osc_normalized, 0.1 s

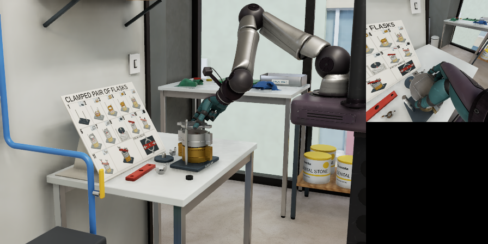R 455 230 152, 47 35 -81, 61 -79 2, 59, tips 17 -3 125, 15 97 126, 6 45 62, -10 42 56, -22 41 51. Camera -390 1562 482, 55 -81 -20, -83 -56 0

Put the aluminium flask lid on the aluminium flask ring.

[-0.003, 0.002, 0.000, 0.000, 0.000, 0.000, 0.09, 0.000, 0.000, 0.000, 0.000, 0.000, 0.000, 0.000, 0.000, 0.000, 0.000, 0.000, 0.000, 0.000, 0.000, 0.000]
